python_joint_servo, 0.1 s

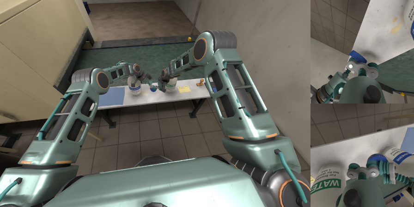R joints 114 -2 9 80 -9 -20 5, 655 -103 119, 21 29 -93, -10 96 28, 0. L joints 98 -9 15 45 -31 -45 -43, 668 -56 142, -6 -57 -82, 97 15 -17, 40. Torso joints 697. Camera 120 -10 726, 55 -7 -83, -13 -99 0
right.servo_j([1.983, -0.043, 0.164, 1.394, -0.151, -0.344, 0.086])
right.gripper.move(0.000)
left.servo_j([1.704, -0.159, 0.258, 0.781, -0.545, -0.791, -0.759])
left.gripper.move(0.040)
torso.move(0.697)

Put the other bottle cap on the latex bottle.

right.servo_j([1.971, -0.020, 0.161, 1.386, -0.168, -0.342, 0.071])
left.servo_j([1.712, -0.152, 0.249, 0.789, -0.552, -0.799, -0.770])
